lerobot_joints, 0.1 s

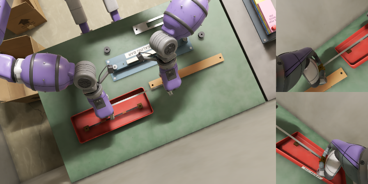R joints 129 36 -108 104 56 -66 79, 589 -100 69, 1 -4 -100, 100 0 1, 9, tips 18 30 106, 18 63 108, 6 45 63, -10 42 56. L joints 133 42 -113 105 58 -61 74, 589 150 71, 1 4 -100, -100 0 -1, 8, tips 17 -30 106, 18 -63 108, 7 -44 63, -10 -42 56. Torso joints 384. Base. Camera 649 -2 933, -8 4 -100, 38 92 1
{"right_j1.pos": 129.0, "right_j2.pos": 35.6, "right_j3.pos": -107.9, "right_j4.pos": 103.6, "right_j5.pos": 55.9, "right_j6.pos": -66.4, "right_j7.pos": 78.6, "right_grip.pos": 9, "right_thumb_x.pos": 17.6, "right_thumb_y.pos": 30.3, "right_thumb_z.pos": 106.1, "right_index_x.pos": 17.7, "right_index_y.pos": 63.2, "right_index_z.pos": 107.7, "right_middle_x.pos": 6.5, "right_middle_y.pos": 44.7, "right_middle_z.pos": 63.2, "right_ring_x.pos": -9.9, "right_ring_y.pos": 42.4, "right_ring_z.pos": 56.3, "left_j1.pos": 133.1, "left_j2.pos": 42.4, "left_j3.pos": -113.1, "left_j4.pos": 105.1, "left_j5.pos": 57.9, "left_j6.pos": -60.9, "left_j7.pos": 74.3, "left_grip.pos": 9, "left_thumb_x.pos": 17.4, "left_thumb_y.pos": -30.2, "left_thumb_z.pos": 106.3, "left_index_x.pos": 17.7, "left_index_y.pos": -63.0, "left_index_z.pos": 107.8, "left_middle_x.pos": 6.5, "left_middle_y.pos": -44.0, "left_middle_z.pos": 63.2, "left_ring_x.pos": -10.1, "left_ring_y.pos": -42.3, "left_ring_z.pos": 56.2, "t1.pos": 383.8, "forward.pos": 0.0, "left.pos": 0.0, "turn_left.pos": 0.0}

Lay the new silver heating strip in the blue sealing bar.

{"right_j1.pos": 129.9, "right_j2.pos": 31.7, "right_j3.pos": -108.0, "right_j4.pos": 111.4, "right_j5.pos": 54.6, "right_j6.pos": -73.4, "right_j7.pos": 88.0, "right_grip.pos": 0, "right_thumb_x.pos": 17.4, "right_thumb_y.pos": 36.7, "right_thumb_z.pos": 102.8, "right_index_x.pos": 18.9, "right_index_y.pos": 55.0, "right_index_z.pos": 104.0, "right_middle_x.pos": 6.5, "right_middle_y.pos": 44.7, "right_middle_z.pos": 63.1, "right_ring_x.pos": -9.9, "right_ring_y.pos": 41.6, "right_ring_z.pos": 56.7, "left_j1.pos": 135.3, "left_j2.pos": 52.0, "left_j3.pos": -114.8, "left_j4.pos": 116.0, "left_j5.pos": 55.6, "left_j6.pos": -63.1, "left_j7.pos": 74.5, "left_grip.pos": 0, "left_thumb_x.pos": 17.4, "left_thumb_y.pos": -36.5, "left_thumb_z.pos": 103.0, "left_index_x.pos": 19.1, "left_index_y.pos": -54.7, "left_index_z.pos": 104.0, "left_middle_x.pos": 6.5, "left_middle_y.pos": -44.0, "left_middle_z.pos": 63.1, "left_ring_x.pos": -10.0, "left_ring_y.pos": -41.5, "left_ring_z.pos": 56.6, "t1.pos": 383.4, "forward.pos": -0.1, "left.pos": 0.1, "turn_left.pos": 0.0}
